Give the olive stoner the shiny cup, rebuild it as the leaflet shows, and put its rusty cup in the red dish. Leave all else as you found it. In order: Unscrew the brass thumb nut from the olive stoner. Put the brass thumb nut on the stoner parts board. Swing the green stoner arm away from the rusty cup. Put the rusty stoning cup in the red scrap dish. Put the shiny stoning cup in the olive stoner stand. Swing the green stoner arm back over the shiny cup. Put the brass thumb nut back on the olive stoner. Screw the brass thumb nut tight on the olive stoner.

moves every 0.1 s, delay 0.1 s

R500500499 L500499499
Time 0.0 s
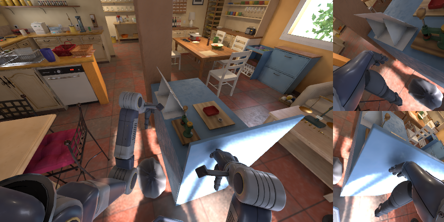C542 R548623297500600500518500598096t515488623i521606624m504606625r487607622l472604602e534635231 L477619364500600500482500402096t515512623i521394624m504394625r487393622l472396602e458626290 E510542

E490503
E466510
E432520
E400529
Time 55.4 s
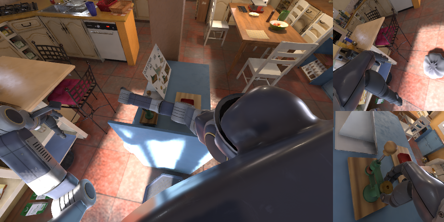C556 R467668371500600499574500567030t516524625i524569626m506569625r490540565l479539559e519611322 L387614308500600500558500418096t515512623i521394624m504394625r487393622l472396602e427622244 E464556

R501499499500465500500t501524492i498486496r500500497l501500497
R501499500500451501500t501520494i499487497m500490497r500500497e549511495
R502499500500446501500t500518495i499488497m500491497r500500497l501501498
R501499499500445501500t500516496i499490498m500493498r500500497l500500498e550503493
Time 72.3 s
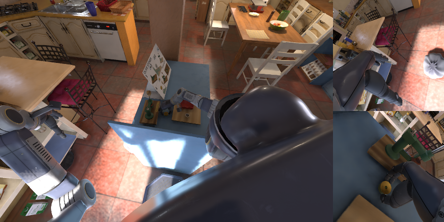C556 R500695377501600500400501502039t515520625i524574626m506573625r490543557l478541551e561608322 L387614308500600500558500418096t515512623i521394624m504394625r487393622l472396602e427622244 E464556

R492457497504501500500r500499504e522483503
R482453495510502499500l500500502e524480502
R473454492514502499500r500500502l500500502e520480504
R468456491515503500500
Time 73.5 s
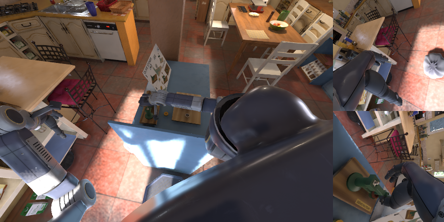C556 R469663373506586550401501512044t515517625i524576626m506576625r490540566l478539560e565605323 L387614308500600500558500418096t515512623i521394624m504394625r487393622l472396602e427622244 E464556

hold
hold
hold
R501508504t500506500i500494500m501495500
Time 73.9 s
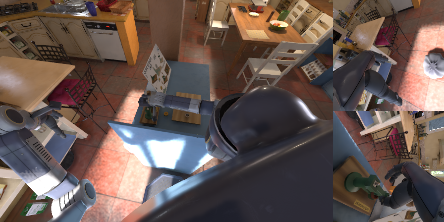C556 R468665374507585552401500513044t515517625i524576626m506576625r490540566l479539559e563607322 L387614308500600500558500418096t515512623i521394624m504394625r487393622l472396602e427622244 E464556

R502516510
R502517511t500506500i500494500m500495500
R502515510501499500500t500501500i500498500m500499500
R502513508t501509498i499495499m500496499r500500499l500500499
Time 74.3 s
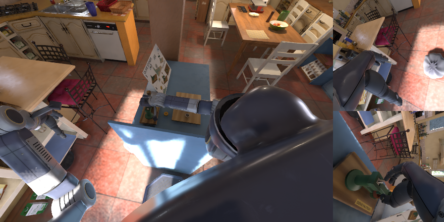C556 R468670378507585552401500513033t515523625i524570626m507571625r490540566l479539559e561607323 L387614308500600500558500418096t515512623i521394624m504394625r487393622l472396602e427622244 E464556

R502509505t500503500i500499500m500497500r499500500l500499500
R501504502t501508498i500495499m500496499r500500499l500500499
Rt500498500i500501500m500500501r500500501l500500501
hold
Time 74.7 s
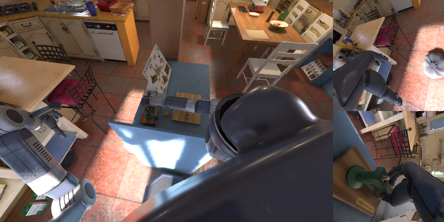C556 R469675381507585553401500512024t515528624i524566625m506567625r490540565l479539559e560607323 L387614308500600500558500418096t515512623i521394624m504394625r487393622l472396602e427622244 E464556

Rt499496501
Rt500502501i500496500m500495500
Rt500510500i500489500m500489499
Rt500505499i500498500m500496499r500500499l500500499
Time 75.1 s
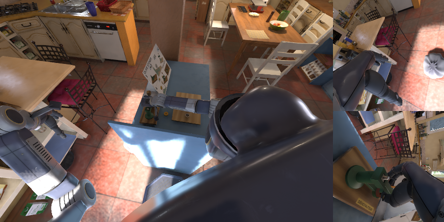C556 R469675381507585553401500512025t515527624i523567625m506567626r490540566l479539560e560607324 L387614308500600500558500418096t515512623i521394624m504394625r487393622l472396602e427622244 E464556

Rt500502500i500499500m500499500r500501500
Rt500505499i499496499m500496499r500500499
Rt501514496i499491498m499492497r500500497l500500498
Rt502521493i499488496m499489495l501500497
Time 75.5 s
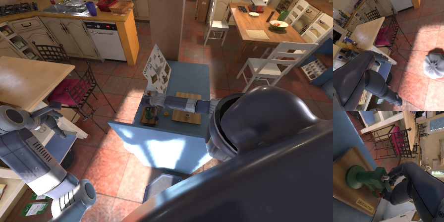C556 R469675381507585553401500512016t515532624i524562626m507562626r490540566l478539559e560607324 L387614308500600500558500418096t515512623i521394624m504394625r487393622l472396602e427622244 E464556

Rr500500497
Ri498489496m500489495r500500497l501501498
R500496498502500500500t502520493r500500497l501501498
R500492497504500500500r500500497l500500498
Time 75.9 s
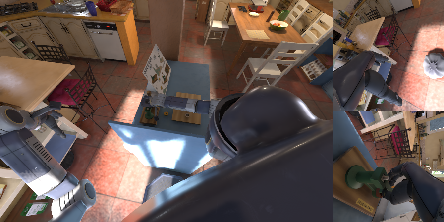C556 R469675381506585553401500512013t515533624i524561625m507561625r490540562l479539556e560607323 L387614308500600500558500418096t515512623i521394624m504394625r487393622l472396602e427622244 E464556

R500486497504500500500r500500497l500500498
R500482498504500500500
R500481498m498490496r500501498l500501498
R500481498
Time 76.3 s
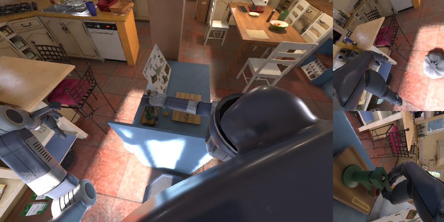C556 R469670381507582557401500512013t516533624i524561625m507560625r490540558l479540553e561609321 L387614308500600500558500418096t515512623i521394624m504394625r487393622l472396602e427622243 E464556

R500483498
R500486498r499501499l500501499e502491508
R500491498e501493507
R500495499e499497504
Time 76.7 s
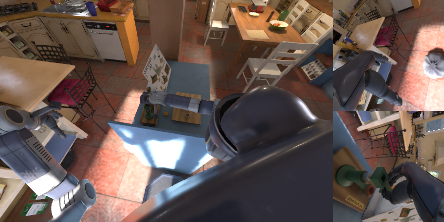C556 R469664381507582558401500512013t516533624i523561625m506560625r490541557l478541552e563606323 L387614308500600500558500418096t515512623i521394624m504394625r487393622l472396602e427622244 E464556

Rr500502499e498499501
hold
hold
Re499488511
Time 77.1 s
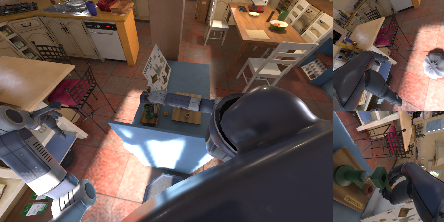C556 R469663381507581558401500512013t516533624i523561625m506560625r490543556l478542551e563606323 L387614308500600500558500418096t515512623i521394624m504394625r487393622l472396602e427622244 E464556

Re500476520
Re498472522
Re496472521
Rt500520492e493472520
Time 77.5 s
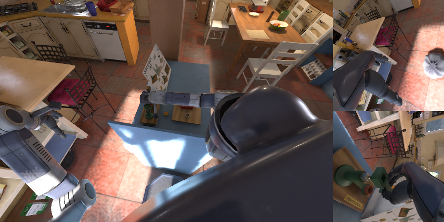C556 R469663381507581558401500512013t516533624i523561625m506560625r490543556l478542551e563598329 L387614308500600500558500418096t515512623i521394624m504394625r487393622l472396602e427622244 E464556

Re491472518
Re491477514
hold
hold
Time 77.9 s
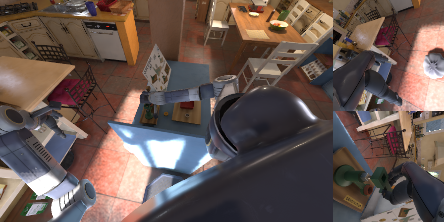C556 R469663381507581558401500512013t515533624i523561625m506560625r490543556l478542551e561587336 L387614308500600500558500418096t515512623i521394624m504394625r487393622l472396602e427622243 E464556

hold
hold
R501498498501501500500
R502498498501505500500
R503498497501510500500
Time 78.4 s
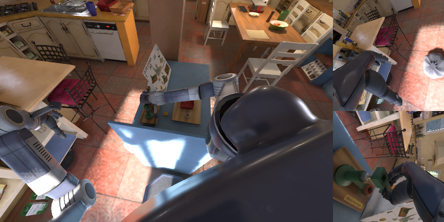C556 R469663381507581558401500512013t515533624i523561625m506560625r490543556l478542551e561587336 L387614308500600500558500418096t515512623i521394624m504394625r487393622l472396602e427622243 E464556

R504498497501515500500
R505498496500518500500
R505498496500521500500
R505498495501524499500e481519494
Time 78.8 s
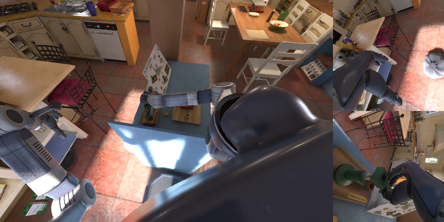C556 R471663380519581555405500533013t515533624i523561625m506560625r490543556l478542551e560595333 L387614308500600500558500418096t515512623i521394624m504394625r487393622l472396602e427622244 E464556

R505499494501526499500e476518496
R505499494501528500500e472516496
R505499493501529499500e468514497
R505498492501529499500e466511498
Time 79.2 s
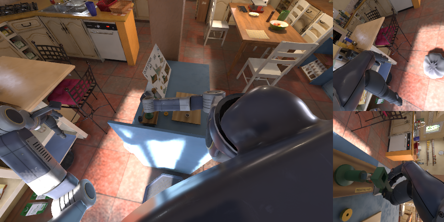C556 R474663378539581544425500566013t515533624i523561625m506560625r490543556l478542551e551603330 L387614308500600500558500418096t515512623i521394624m504394625r487393622l472396602e427622244 E464556

R504499491501529499500e464508498
R503498492501528499500e464505498
R502499492500526499500e465502498
R501499492500525499500e467500498
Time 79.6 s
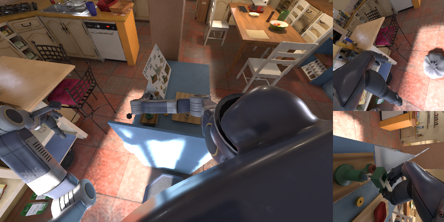C556 R477663375555580524460500592013t515533624i523561625m506560625r490543556l478542551e537607329 L387614308500600500558500418096t515512623i521394624m504394625r487393622l472396602e427622244 E464556

R501498493501522499500e470498498
R500498494501520499500e473497497
R500498494500516500500e478496498
R500498495500513500500
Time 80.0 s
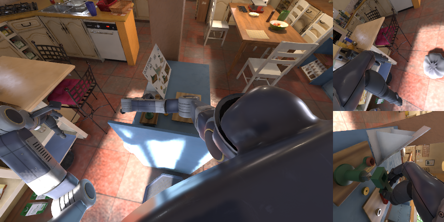C556 R477664371560580504494500600013t515533624i523561625m506560625r490543556l478542551e524607327 L387614308500600500558500418096t515512623i521394624m504394625r487393622l472396602e427622244 E464556

R501498497500509500500
R500498498500505500500
R500498498
Rt499520493i498489496
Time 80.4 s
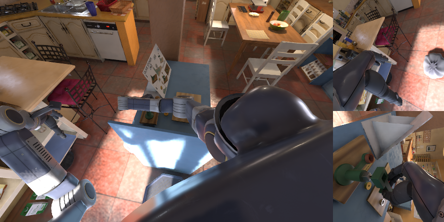C556 R477664370560580495508500600013t515533624i523561625m506560625r490543556l478542551e519606327 L387614308500600500558500418096t515512623i521394624m504394625r487393622l472396602e427622244 E464556

hold
hold
hold
R501498499
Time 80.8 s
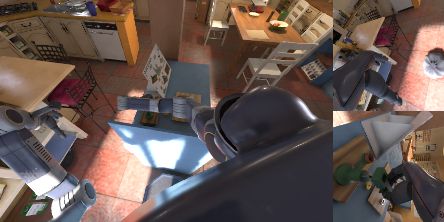C556 R477664369560580495509500600013t514533624i523560625m506560625r490543556l478542551e519606327 L387614308500600500558500418096t515512623i521394624m504394625r487393622l472396602e427622244 E464556

R502498500
hold
hold
hold
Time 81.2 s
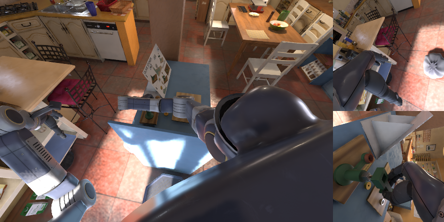C556 R478664370560580495508500600013t514533624i523560625m506560625r490543556l478542551e520606327 L387614308500600500558500418096t515512623i521394624m504394625r487393622l472396602e427622244 E464556

R500502498502502499500
R500505498503503499500
R500507499
R500507499
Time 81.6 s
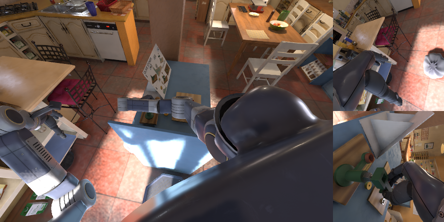C556 R478666370561579495511497599013t514533624i523560625m506560625r490543556l478542551e518606326 L387614308500600500558500418096t515512623i521394624m504394625r487393622l472396602e427622244 E464556

R501507499
R501507499
R501506498
R500505498
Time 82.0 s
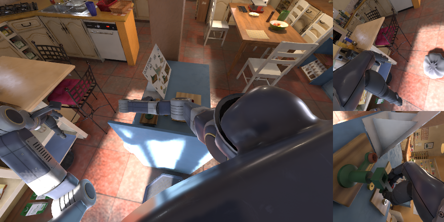C556 R478670370561579495511497599013t514533624i523560625m506560625r490543556l478542551e517607325 L387614308500600500558500418096t515512623i521394624m504394625r487393622l472396602e427622244 E464556

R500503499
Rt501520493m500490495
hold
hold
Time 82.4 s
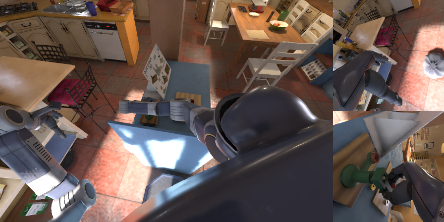C556 R478671370561579495511497599013t514533624i523560625m506560625r490543556l478542551e516608324 L387614308500600500558500418096t515512623i521394624m504394625r487393622l472396602e427622244 E464556

R501501499
R500505499
R500506499
R500505499501500501500
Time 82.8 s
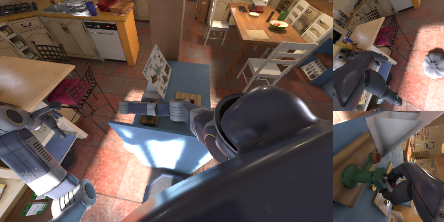C556 R477673370561579495511497599013t514533624i523560625m506560625r490543556l478542551e516608324 L387614308500600500558500418096t515512623i521394624m504394625r487393622l472396602e427622244 E464556

hold
hold
hold
R501499499t501510497i499494498m500495498
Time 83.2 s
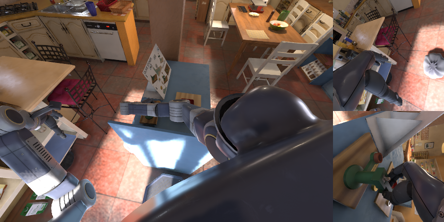C556 R477674370560580496511497599013t514533624i523560625m506560625r490543556l478542551e515608323 L387614308500600500558500418096t515512623i521394624m504394625r487393622l472396602e427622244 E464556

Rt499500500i500499500m500499500
R501499498500499500500t500499500i500502500m500501500
Rt500498500i500503500m500503500
Rt500497500i500504500m500504500
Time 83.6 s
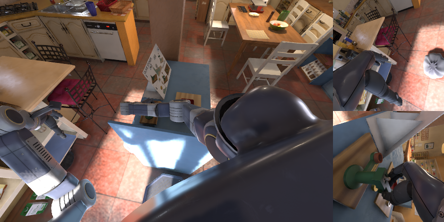C556 R478675370560580496510497599017t514530624i523562625m506562626r490543556l478542551e516609323 L387614308500600500558500418096t515512623i521394624m504394625r487393622l472396602e427622244 E464556

Rt500493500i500507500m500508500r500499502l500499501
Rt500488500i500512500m500513500r500497503l500499504
R499498499t501490500r500499505l500499503
R494492500r500499503l501499505
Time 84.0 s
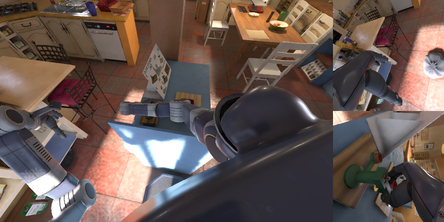C556 R477674370560580496510497599037t514521624i523572625m506573626r490541559l478541554e516609324 L387614308500600500558500418096t515512623i521394624m504394625r487393622l472396602e427622244 E464556

R488484501i501502500r500500502
R479472503500501500500r500500502l501499504
R474466505500502502500r500500502
R483476512501506510500r500500502
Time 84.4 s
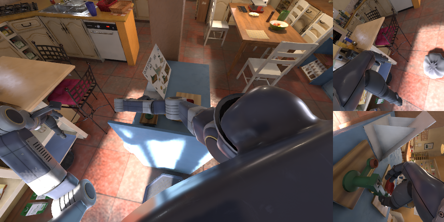C556 R470666371560580496511497599044t515517624i524576625m506577626r490541562l479539558e511605325 L387614308500600500558500418096t515512623i521394624m504394625r487393622l472396602e427622244 E464556

R498491518503510519500r500500502l500500501e513495510
R508499523505513523500r500500502
R511503525505513524500r500500502
R511505525506513524500
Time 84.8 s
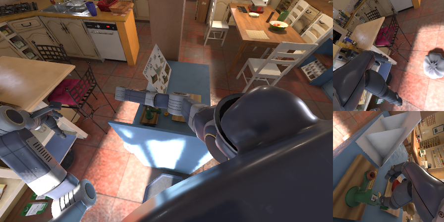C556 R468663380535593493527497596044t515517624i524576625m506577626r490541565l479539560e515603328 L387615308500600500558500418096t515512623i521394624m504394625r487393622l472396602e427622244 E464556

R509506524507513523500
R507512519507511518500
R505517513506507513500
R503521506503504507500
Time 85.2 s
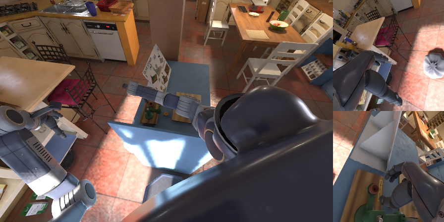C556 R470668390504600499544500590045t515517624i524576625m506577626r490541566l479539560e524607327 L387615308500600500558500418096t515512623i521394624m504394625r487393622l472396602e427622244 E464556

R501520501
R500512498
hold
R501499499
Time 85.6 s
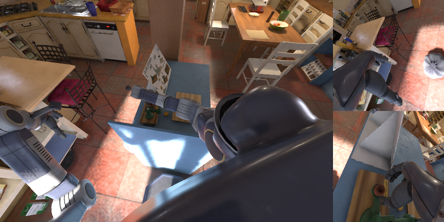C556 R470675391500600500546500589045t515517624i524576625m506577626r490541566l479539560e524609325 L387615308500600500558500418096t515512623i521394624m504394625r487393622l472396602e427622244 E464556

hold
R501501499t500499500i500501500m500501500
R500510499
R500519498
R500519498
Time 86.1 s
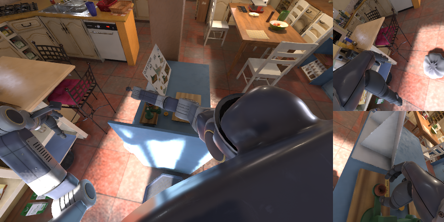C556 R470678391500600500546500589046t515516624i524577625m506577626r490541566l479539560e523609325 L387615308500600500558500418096t515512623i521394624m504394625r487393622l472396602e427622244 E464556

R501515499
R501507499
hold
hold
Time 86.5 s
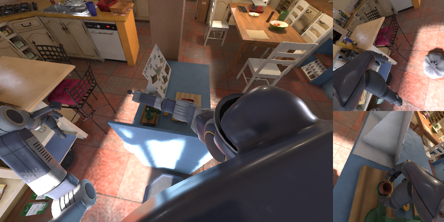C556 R470683391500600500546500589046t515516624i524577625m506578626r490541566l479539560e521610324 L387615308500600500558500418096t515512623i521394624m504394625r487393622l472396602e427622244 E464556

hold
R501500499500499500500e500497504
Re501493508
R500498499e500489510
Re499486511
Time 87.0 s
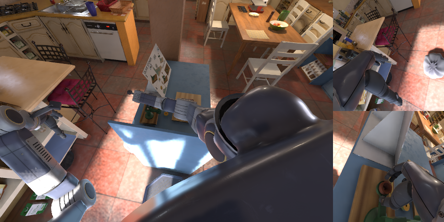C556 R470683391500600500545500589046t515516624i524577625m506578626r490541566l479539560e522608326 L387614308500600500558500418096t515512623i521394624m504394625r487393622l472396602e427622244 E464556

R501499499e498485511
Re497485511
Re497485511
Re496485510
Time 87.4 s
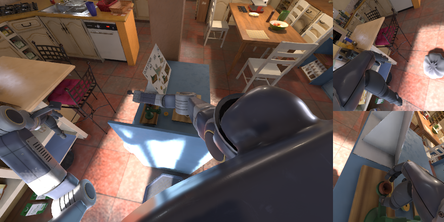C556 R470683391500600500545500589046t515516624i524577625m506578626r490541566l479539560e522603330 L387615308500600500558500418096t515512623i521394624m504394625r487393622l472396602e427622244 E464556

Re494485509
Re494487506
hold
hold
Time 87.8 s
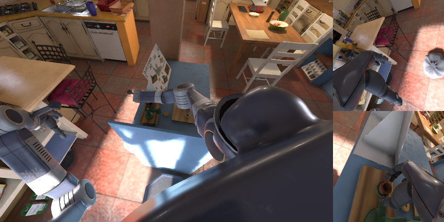C556 R470683391500600500545500589046t515516624i524577625m506578626r490541566l479539560e521597334 L387614308500600500558500418096t515512623i521394624m504394625r487393622l472396602e427622244 E464556

hold
Rt500508500i500492500m500492500
Rt500502500i500499500m500498499
Rt500507499i499497500m500497499r500500499l500500499
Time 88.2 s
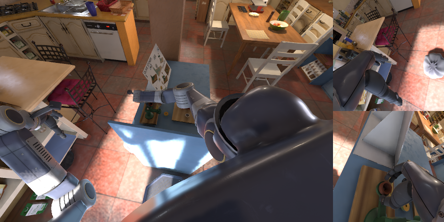C556 R470683391500600500545500589038t515520624i524573625m506573626r490541566l479539560e521596334 L387614308500600500558500418096t515512623i521394624m504394625r487393622l472396602e427622244 E464556

Rt500504500i500495500m500495500r500499500l501500500
Ri500495500m500496500
Rt500498500i500495500m500495500r500500501
Rt500501500i500499500m500499500
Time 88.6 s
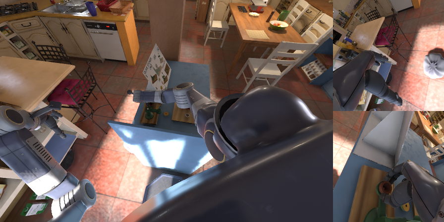C556 R470683391500600500545500589031t515524624i524569626m506569625r490540566l479539560e521596334 L387614308500600500558500418096t515512623i521394624m504394625r487393622l472396602e427622244 E464556

Rt500506499i499497499m500498499r500501498l500500498
R501495498t500505499i500499499m500500499r500500497
R501487499t500505499i500497499m500498499r500500497l500500497
R504476500500501500500t501505499i500496499r500500497
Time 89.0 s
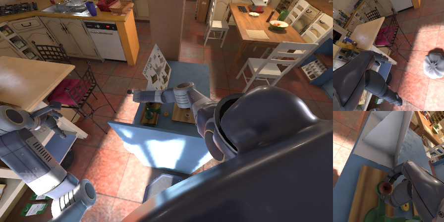C556 R470682391500600500546500589029t515524624i524568625m506568625r490540564l479539558e521596335 L387614308500600500558500418096t515512623i521394624m504394625r487393622l472396602e427622244 E464556

R510467500500502500500t501506499i499495499m500497499r500500497l500500498
R523470502500504500500t501508499m500497500r500500497l500500498e526487510
R541487503500508500500t501509498i499495499m500496499r500500497l501501498e532494506
R553501505500511500500t501510498l501501498e535501500
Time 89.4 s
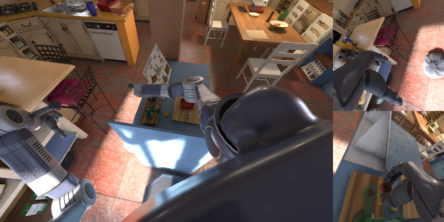C556 R477671392500600500550500587028t515525624i524568625m506568625r490540560l479539555e530592338 L387614308500600500558500418096t515512623i521394624m504394625r487393622l472396602e427622244 E464556

R557507505500512500500i499494499m500496499r500501498l500501498e535504497
R557507505500511500500l500500498e534504495
R556506505500511500500r499501498l500501498e532504493
R556506506500512500500e529503492
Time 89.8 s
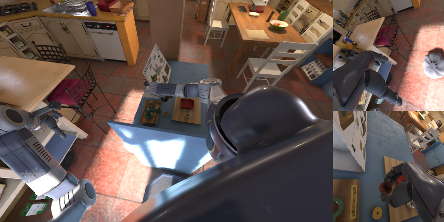C556 R502674394500600500564500577027t515525624i524567625m506567625r490541558l479540552e546593337 L387614308500600500558500418096t515512623i521394624m504394625r487393622l472396602e427622244 E464556

R555506505500511500500e528502491
R553506504500511500500t500510498r500501499l500501499e524502491
R549505504500510499500e519501492
R544505504500509499500e516501492
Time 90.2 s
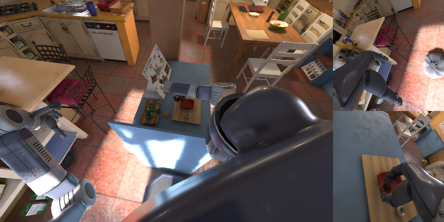C556 R525677397500600500576500565027t515525624i524567625m506567625r490542556l478542551e560594333 L387614308500600500558500418096t515512623i521394624m504394625r487393622l472396602e427622244 E464556

R538504503500508500500e513501494
R529505502500506500500
R518508501500503500500
R509509499500502500500
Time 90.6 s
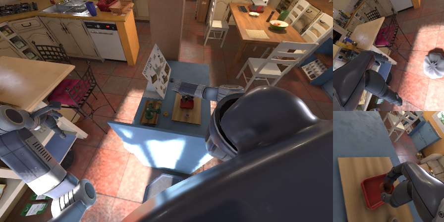C556 R540680399500600500582500557027t515525624i524567625m506567625r490542556l478542551e566594330 L387614308500600500558500418096t515512623i521394624m504394625r487393622l472396602e426621244 E464556

R503504499
hold
hold
hold
hold
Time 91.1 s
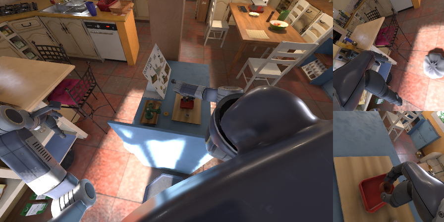C556 R542682399500600500583500556027t515525624i524567625m506567625r490542556l478542551e565595330 L387614308500600500558500418096t515512623i521394624m504394625r487393622l472396602e427621244 E464556

hold
R499499498
hold
R499498498
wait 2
R501508498
